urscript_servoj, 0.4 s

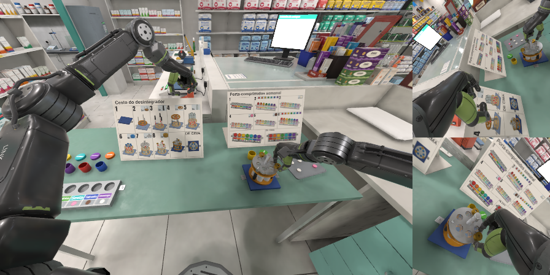R joints 99 57 -105 116 61 -56 55, 496 -200 115, 0 0 -100, 97 26 0, 15, tips 15 25 124, 16 66 126, 7 45 69, -10 41 63, -22 40 56. L joints 105 37 -80 63 106 -78 -22, 603 200 321, 0 0 -100, -64 77 0, 16, tips 17 -25 107, 17 -69 108, 7 -44 74, -10 -41 66, -21 -39 60. Torso joints 454. Base. Camera 107 16 551, 74 14 -65, 19 -98 0
servoj([1.7289, 1.0032, -1.8379, 2.0303, 1.0609, -0.9749, 0.9558]) # right
rq_move(216) # right
set_thumb([0.015, 0.025, 0.124]) # right
set_index([0.016, 0.066, 0.126]) # right
set_middle([0.007, 0.045, 0.069]) # right
set_ring([-0.010, 0.041, 0.063]) # right
set_little([-0.022, 0.040, 0.056]) # right
servoj([1.8374, 0.6508, -1.3988, 1.0945, 1.8587, -1.3595, -0.3769]) # left
rq_move(212) # left
set_thumb([0.017, -0.025, 0.107]) # left
set_index([0.017, -0.069, 0.108]) # left
set_middle([0.007, -0.044, 0.074]) # left
set_ring([-0.010, -0.041, 0.066]) # left
set_little([-0.021, -0.039, 0.060]) # left
set_torso([0.454])
set_base([0.000, 0.000, 0.0000])

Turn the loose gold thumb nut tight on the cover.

servoj([1.7281, 1.0015, -1.8381, 2.0294, 1.0598, -0.9753, 0.9572]) # right
rq_move(243) # right
set_thumb([0.000, 0.033, 0.124]) # right
set_index([0.031, 0.058, 0.125]) # right
set_ring([-0.010, 0.041, 0.062]) # right
set_little([-0.021, 0.041, 0.055]) # right
servoj([1.8372, 0.6503, -1.3988, 1.0935, 1.8588, -1.3595, -0.3774]) # left
rq_move(211) # left
set_thumb([0.016, -0.025, 0.107]) # left
set_index([0.017, -0.068, 0.108]) # left
set_middle([0.007, -0.044, 0.073]) # left
set_ring([-0.010, -0.040, 0.066]) # left
set_base([0.000, 0.000, 0.0005])
